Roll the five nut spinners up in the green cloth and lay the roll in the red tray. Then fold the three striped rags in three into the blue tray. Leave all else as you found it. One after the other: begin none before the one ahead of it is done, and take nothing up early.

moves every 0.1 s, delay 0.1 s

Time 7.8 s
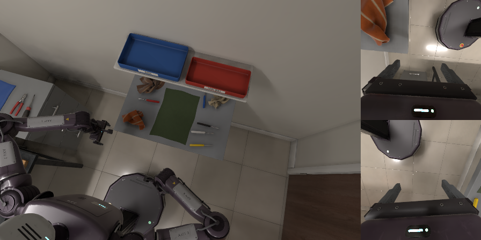C574 R479802247500600500509500600110e533703207 L386795316500600500474500404110e323690301

hold
hold
hold
R499499498
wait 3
B503499500
B509495501
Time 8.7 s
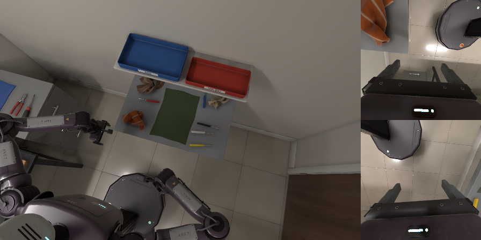C574 R479802246500600500509500600110e533703207 L386795316500600500474500404110e323690301

B516491503
B524487504
B532483504
B538479505
B542477507
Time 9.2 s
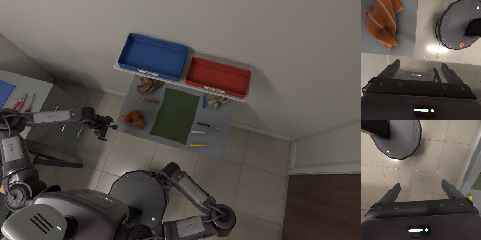C574 R487802255500600500508500600110e542703216 L394795324500600500475500403110e331690308

B545476507
R500499498 B548474507
B550473507
B550473508
B548474507
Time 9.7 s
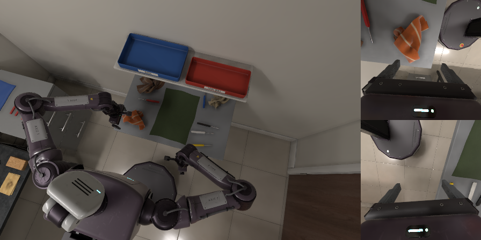C574 R507802277500600500506500600110e563703239 L412795343500600500477500403110e350690325

B546476507
B542478506
B537480506
B531483505
B525486504
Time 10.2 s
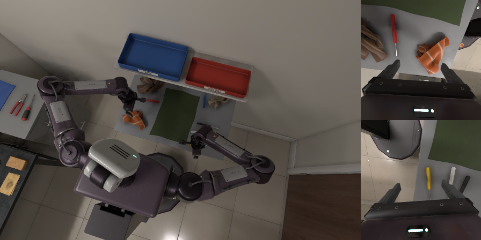C574 R526802298500600500503500600110e582703261 L429795362500600500480500402110e366690342

B517490502
B509495501
hold
hold
hold
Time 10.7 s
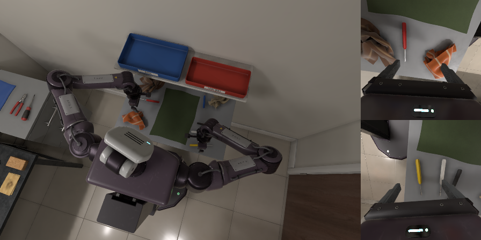C574 R532802305500600500502500600110e589703269 L435795368500600500481500402110e372690348

hold
hold
hold
hold
hold
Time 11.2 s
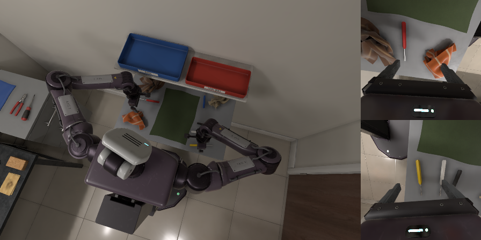C574 R532802305500600500502500600110e589703269 L434795368500600500481500402110e372690348

hold
hold
R500506499500500500460
R501513498500500500460
R502519496500500500460
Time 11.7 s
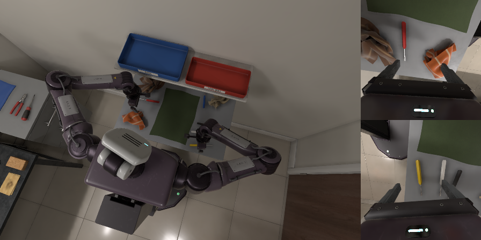C574 R532803305500600500502500600110e588703269 L434795368500600500481500402110e372690348

R502523495501500500460
R501524496501500500460
R500522497500500500460
R500518499500500500471
R500513499
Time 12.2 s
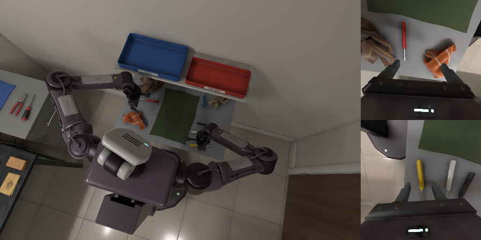C574 R533815303500600500502500600047e587708270 L434795368500600500481500402110e372690348

R500507499
hold
hold
hold
hold
R499501500
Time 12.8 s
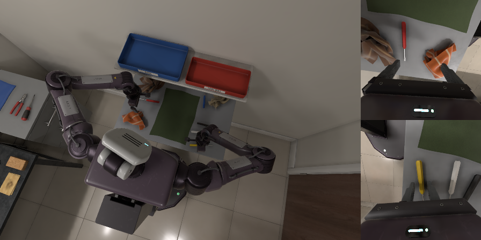C574 R533819303500600500502500600033e587710270 L434795368500600500481500402110e372690348

R499502500
R500503499
R500503499
R500503499
R500502499
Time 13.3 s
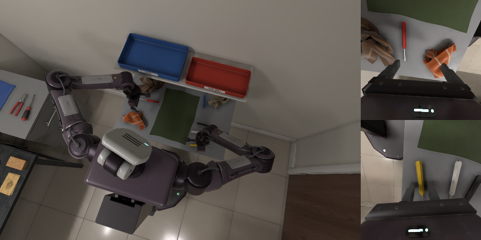C574 R533821303500600500502500600033e587710270 L434795368500600500481500402110e372690348

R499502499
R499503499
R500503499
R500502499
R500503499
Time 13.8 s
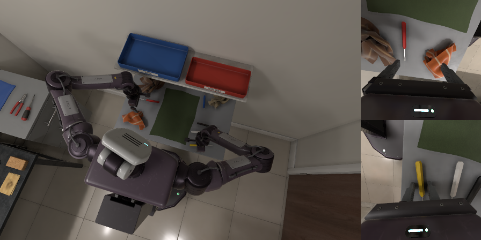C574 R533822303500600500502500600032e586711271 L434795368500600500481500402110e372690348

R500499499
hold
hold
R499500499
hold
hold
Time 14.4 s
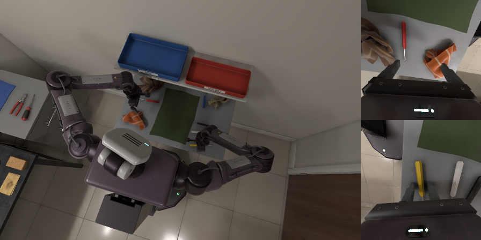C574 R533822303500600500502500600033e586711271 L434795368500600500481500402110e372690348

R500499500500500500495
R500499500
hold
hold
R499499499500500500495
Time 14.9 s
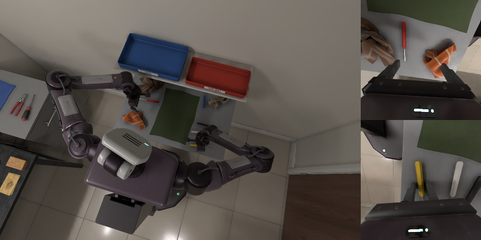C574 R533822304500600500502500600028e586711271 L434795368500600500481500402110e372690348

hold
R500499499501500500495
hold
R500500499500500500495
hold
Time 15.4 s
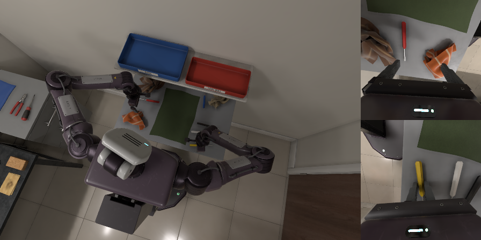C574 R533822303500600500502500600015e587711270 L434795368500600500481500402110e372690348

R499500499500500500495
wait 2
R500500499
R500499499
R500493499
R499485500
R497478502
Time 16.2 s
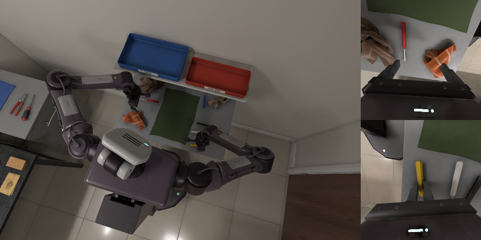C574 R533821303500600500502500600014e587711270 L434795368500600500481500402110e372690348

R493474505500501500500
R481480514500504500500
R470491522500505500500
R465497527499506500500e478510547
R464499528500506500500e474509546
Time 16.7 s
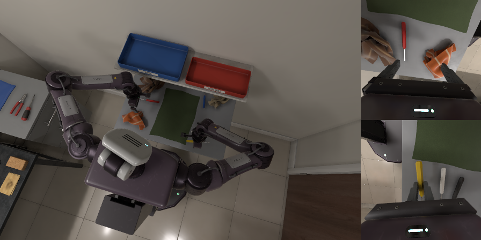C574 R525811309500600501507499600014e584710278 L434795368500600500481500402110e372690348

R464500527500506500500
R465500526500506500500
R465499526501506500500
R465499526501507500500
R465500526500507500500
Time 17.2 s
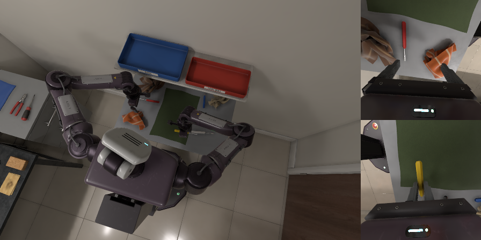C574 R505811325500600500519500598014e569715299 L434795368500600500481500402110e372690348

R466501525500506500500e465500528
R472506520500504500500e469495524
R480512515501503500500e475500516
R490515508
R498516502
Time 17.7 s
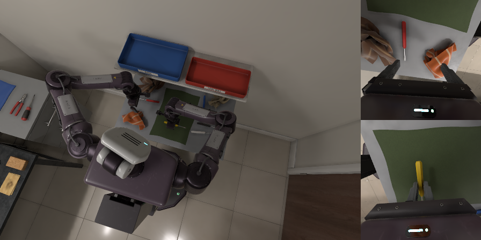C574 R489814338500600500528500596014e552717312 L434795368500600500481500402110e372690348

R501514499
R501512498
R500506499
R500501499
hold
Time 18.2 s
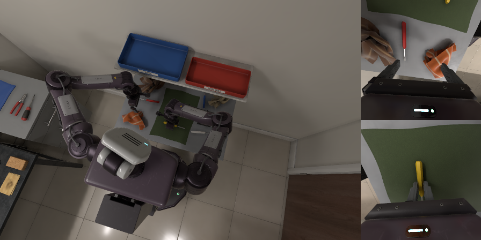C574 R488821338500600500529500596014e550720312 L434795368500600500481500402110e372690348

hold
R501500499
hold
R501499499500501500516 L501500499500500499460
L501501499500500498460
L502503499500500496460
